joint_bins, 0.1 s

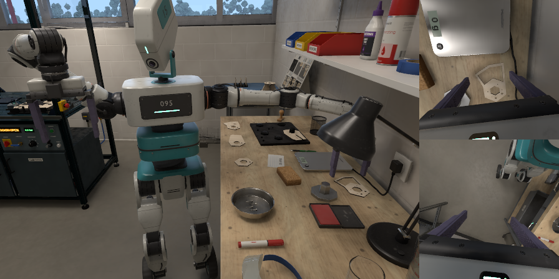R joints -14 137 37 99 -43 95 -147, 378 -294 307, 0 0 -100, 0 100 0, 128. L joints 81 78 -80 50 88 -90 -38, 391 695 31, 0 0 -100, 18 98 0, 118. Torso joints 388. Base. Camera 1138 -45 592, -89 20 -41, 22 97 -2

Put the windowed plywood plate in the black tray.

128 128 128 128 128 128 128 255 123 126 127 125 130 133 127 235 128 128 128 128
